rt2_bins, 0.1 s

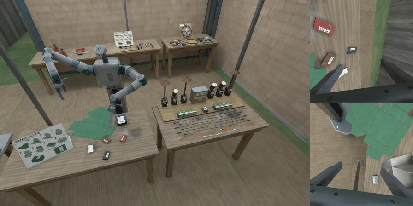R 424 -430 384, 0 0 -100, 99 17 0, 128. L 762 135 278, 75 -13 -65, 66 30 69, 128. Base. Camera 1855 588 1474, -76 0 -65, 1 100 -1

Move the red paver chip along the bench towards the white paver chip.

0 128 128 128 128 128 128 0 133 138 120 124 138 148 0 128 128 128
